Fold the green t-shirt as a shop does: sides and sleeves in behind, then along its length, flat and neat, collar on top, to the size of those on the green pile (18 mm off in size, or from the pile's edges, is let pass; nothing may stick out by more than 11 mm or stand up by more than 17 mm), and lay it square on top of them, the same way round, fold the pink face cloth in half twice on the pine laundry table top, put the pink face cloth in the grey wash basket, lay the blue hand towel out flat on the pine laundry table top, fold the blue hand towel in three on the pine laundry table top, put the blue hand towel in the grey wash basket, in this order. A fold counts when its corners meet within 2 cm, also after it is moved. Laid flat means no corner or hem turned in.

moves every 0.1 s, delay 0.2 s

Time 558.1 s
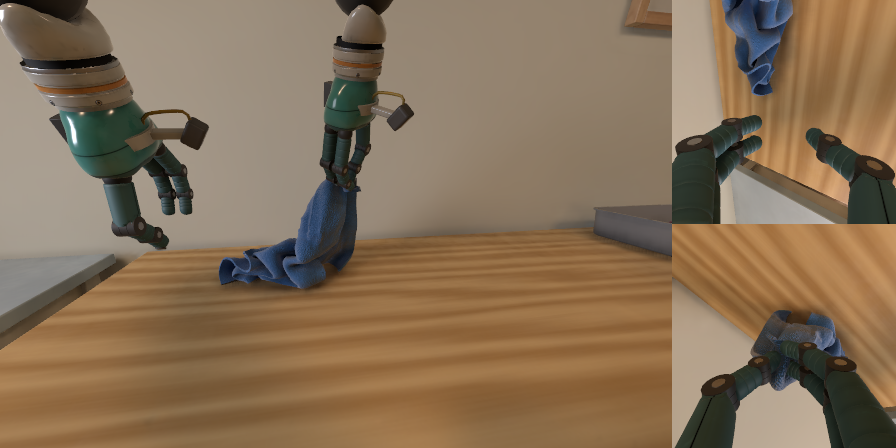C517 R504509347494588547446537424000t500489646i512504647m488505648e574438292 L444522325493588547513547413044t500531646i512470647m488470647e390450257 E491517

R502473493508490493500
R502473494509491493500
R502472494509491493500e504482489
R502472493509490493500e505482488
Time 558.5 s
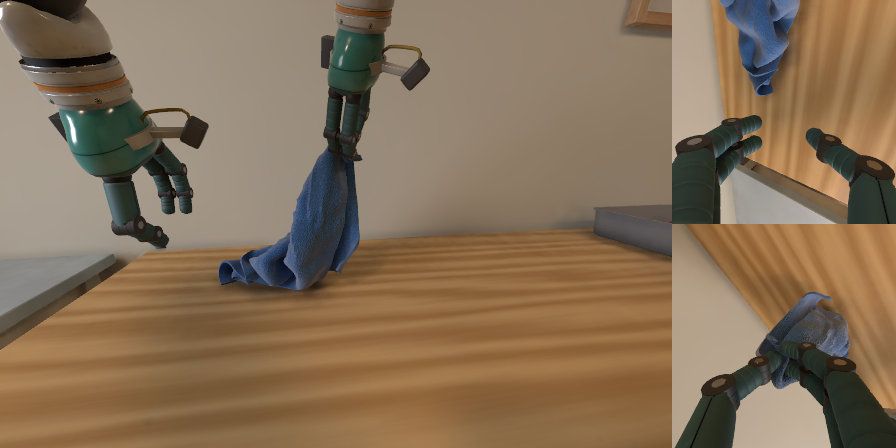C517 R505497345494582558462552423000t500489646i512504647m488506648e577432289 L444522325493588547513547413044t500531646i512470647m488470647e390450257 E491517

R503472493510490493500e507484488
R503472493509491493500
R504470493509491493500
R503469493509491493500
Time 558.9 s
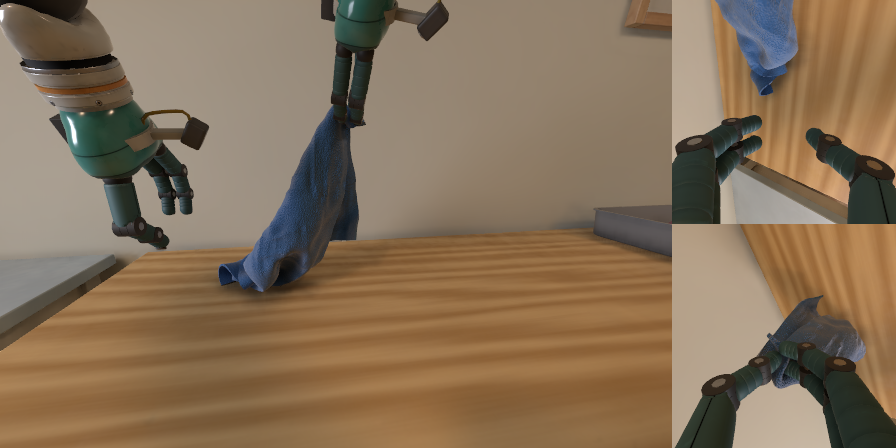C517 R506484342493573568480565427000t500489646i512503646m488506648e580425283 L444523325493588547513547413044t500531646i512470647m488470647e390450257 E491517

R503469493509491494500
R504468493510490494500
R504467493510491494500e512488485
R504467493510495495500e509487485
